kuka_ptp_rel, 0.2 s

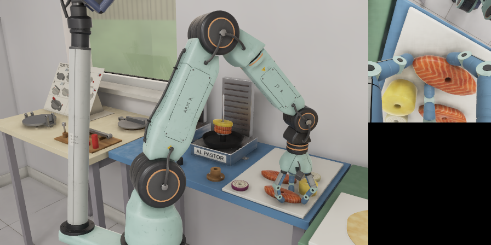R joints 43 13 119 12 41 -128, 283 -276 26, 1 0 -100, 23 97 0, 56, tips 0 -35 146, 32 18 146, -31 17 146. Torso joints 194. Base. Camera -677 -420 580, 84 45 -32, 46 -89 -2

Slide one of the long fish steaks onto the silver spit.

PTP_REL {A1 0.01, A2 -0.11, A3 -0.03, A4 -0.03, A5 0.13, A6 0.03}
GRIP(40.2)
SET_thumb({thumb_x 0.0, thumb_y 1.4, thumb_z -0.1})
SET_index({index_x -2.4, index_y -0.9, index_z -1.0})
SET_middle({middle_x 2.1, middle_y -0.8, middle_z -0.4})
